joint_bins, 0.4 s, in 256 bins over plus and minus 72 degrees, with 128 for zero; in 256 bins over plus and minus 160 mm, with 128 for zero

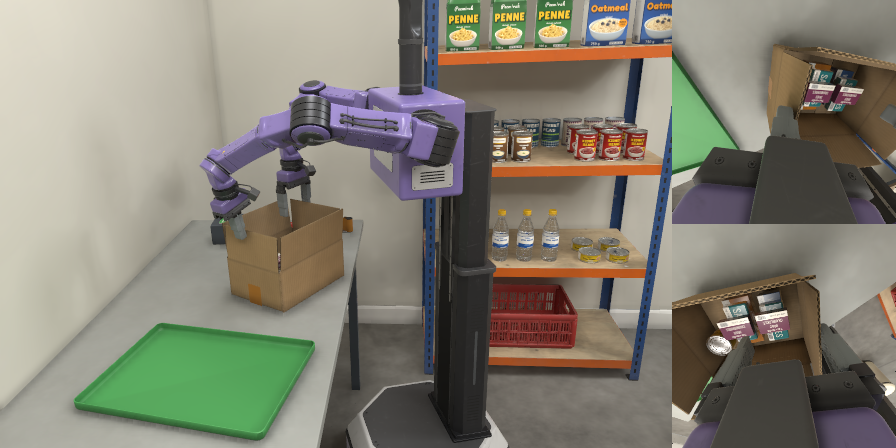R joints 102 58 67 132 -67 -91 148, 364 -176 214, -1 0 -100, -74 -67 1, 94. L joints 108 5 50 69 -20 -75 15, 536 0 213, -17 -16 -97, -72 -65 24, 0. Torso joints 825. Base. Camera 513 1505 777, -15 -93 -35, -98 18 -4

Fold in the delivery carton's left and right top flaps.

122 110 129 109 126 134 125 254 111 128 135 120 141 126 119 2 128 128 128 128
